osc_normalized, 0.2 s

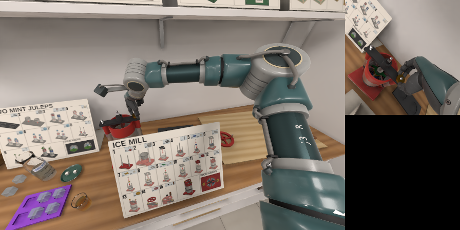R 571 37 266, 1 0 -100, 95 31 0, 19, tips 10 29 124, 24 63 125, 5 64 125, -10 40 58, -21 40 53. Base. Head -14 37. Camera 137 -23 570, 77 -20 -61, -25 -97 0

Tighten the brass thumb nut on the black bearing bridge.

[-0.001, -0.004, -0.001, 0.000, 0.000, 0.000, 0.92, 0.006, 0.000, -0.003, 0.000, 0.000, 0.000, 0.000, 0.000, 0.000, 0.000, 0.000, 0.000, -0.002, 0.004, -0.007, 0.000, 0.000, 0.000, 0.000, 0.000]
